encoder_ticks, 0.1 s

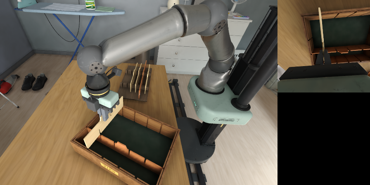R joints -44 45 -21 65 15 72 140, 579 349 136, -1 0 -100, -90 44 1, 3. Torso joints 404. Camera 467 672 547, -1 -75 -67, -100 -2 5
1549,2565,1813,2789,2224,2872,3642,3,404

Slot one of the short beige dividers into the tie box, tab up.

1548,2569,1814,2797,2225,2860,3641,0,404
